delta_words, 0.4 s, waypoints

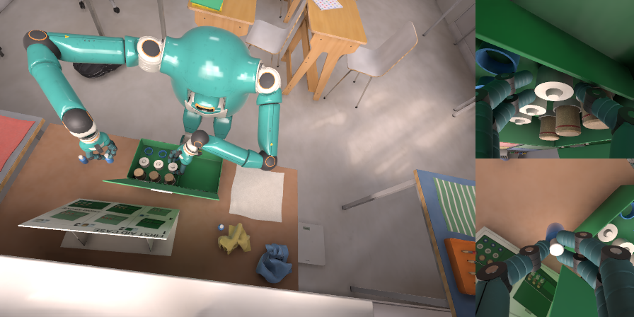R -363 844 380, -1 100 1, 79 0 61, 5, tips 0 -12 145, 12 10 146, -12 9 146. L -118 968 406, -47 87 -17, 35 1 -94, 43, tips 0 30 146, 12 -32 147, -12 -29 147. Base. Camera 1028, 17 89 43, 98 -18 0

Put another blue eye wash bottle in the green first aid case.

R right 0 close 5t500508497i500495498m500489495 L right 21 up 54 near 7 cw 3 tipright 1 close 1t500500500i500502499m500499500 B500500500
